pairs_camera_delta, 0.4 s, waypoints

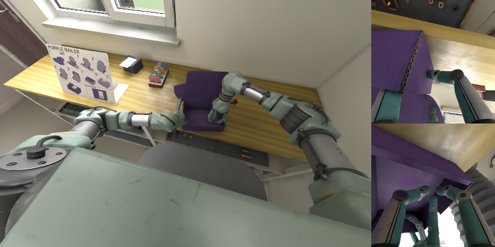R 163 -18 704, -16 68 72, -11 71 -70, 13, tips 0 -15 147, 12 8 146, -12 7 147. L -29 -32 742, 20 -10 98, -86 46 22, 80, tips 0 -7 137, 19 -17 148, -96 -57 127. Base. Head 15 59. Camera 659, 0 -51 -86

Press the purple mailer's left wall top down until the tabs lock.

R: position x=-1 y=+9 z=-3 rotation rx=+0.2 ry=+4.7 rz=+7.9 grip=+1 thumb thumb_x=+0 thumb_y=+0 thumb_z=+0 index index_x=+1 index_y=+0 index_z=+0 middle middle_x=+0 middle_y=+0 middle_z=+0 | L: position x=+7 y=-24 z=+15 rotation rx=+0.1 ry=+4.3 rz=+8.3 grip=-15 thumb thumb_x=+0 thumb_y=-14 thumb_z=-13 index index_x=-16 index_y=+16 index_z=-8 middle middle_x=-3 middle_y=-2 middle_z=-3 | base forward=+0 left=+0 turn_left=+0.0 | head pan=-0.1 tilt=+0.0
